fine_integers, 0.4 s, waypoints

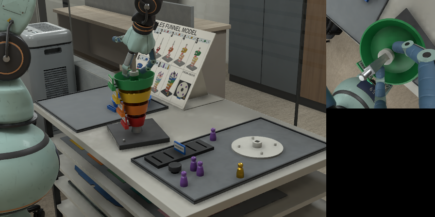R 362 46 1005, 1 48 -88, 5 -88 -48, 105, tips 0 -119 121, 28 15 147, -28 15 147. Base. Camera -327 -1188 1389, 51 79 -34, 83 -55 -3
36209,4618,100512,-26448,-551,-335,10516,0,-11875,12054,2757,1454,14748,-2803,1507,14747,0,0,0

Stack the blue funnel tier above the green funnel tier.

36209,4618,101112,-26422,-677,-394,10582,0,-10832,12956,2764,1583,14670,-2743,1588,14655,3,5,5
